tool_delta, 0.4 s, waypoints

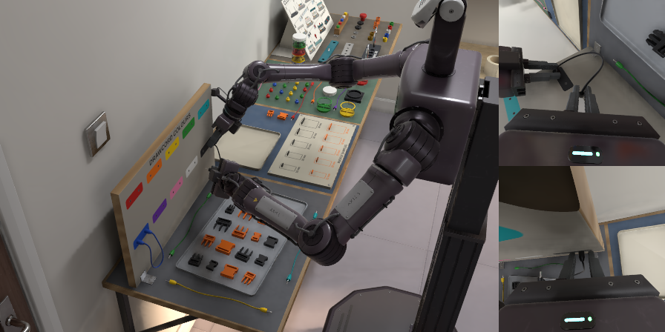R -122 1131 1540, -51 86 -3, 36 24 90, 24. L -113 1152 1412, -39 39 83, -30 80 -52, 10. Base. Camera 1276, 0 63 78, 100 0 0

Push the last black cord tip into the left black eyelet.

R464531447499499490500 L505492507500498498490 B500500500
